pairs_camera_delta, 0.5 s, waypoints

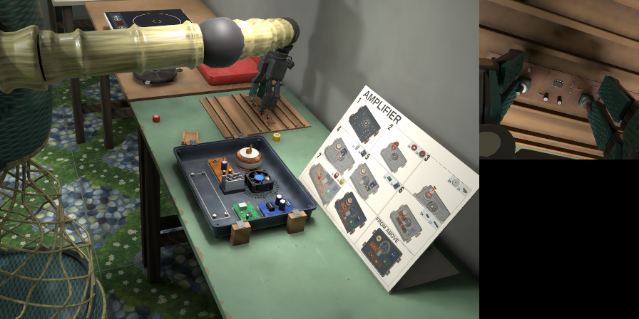R 74 -197 1721, -28 84 46, 36 54 -76, 79. Base. Camera 822, 8 -83 -55

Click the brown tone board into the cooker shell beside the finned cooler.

position x=+0 y=-14 z=-10 grip=-5 | base forward=+0 left=+0 turn_left=+0.0
